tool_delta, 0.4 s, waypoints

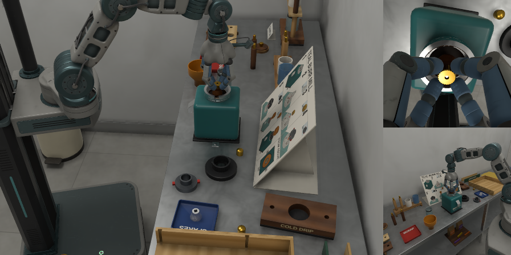R 57 855 1264, 0 100 0, -67 0 -74, 22, tips 0 -20 158, 20 0 158, 0 20 158, -21 0 158. Base. Camera 1057, -2 64 77, 100 3 0

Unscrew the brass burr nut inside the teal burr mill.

R500500500500500456481t500515491i479500487m500475487r523500487 B500500500
